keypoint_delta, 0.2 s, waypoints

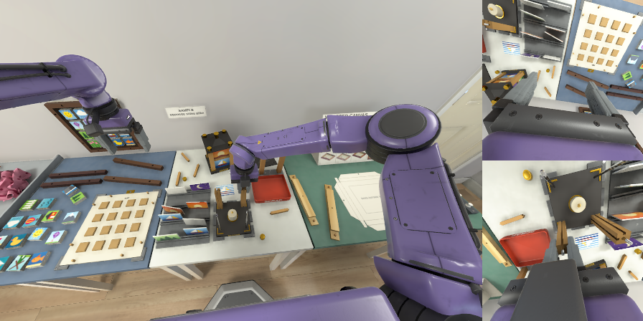R 10 548 347, -1 100 -2, -100 -1 -9, 21. L -354 350 374, 0 100 0, -99 0 -11, 94. Base. Camera 702, 0 74 67, 100 0 0

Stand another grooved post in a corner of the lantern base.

R500502500495501498504501499 L500500500
